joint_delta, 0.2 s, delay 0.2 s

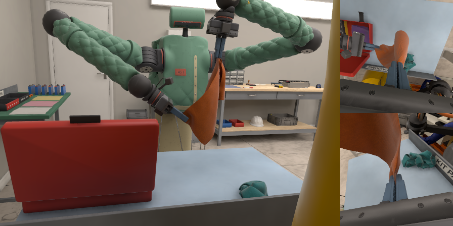R joints 122 55 -140 117 -15 21 97, 722 -177 269, 20 81 -55, 97 -22 4, 3. L joints 104 26 -79 104 107 -98 -105, 684 -44 511, 1 -10 -100, 10 99 -10, 2. Torso joints 758. Base. Camera 1623 -450 504, -95 23 -22, 22 97 4

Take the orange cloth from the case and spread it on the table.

R569448431486372544627497 L451539510526469545356503 T499 B500500500
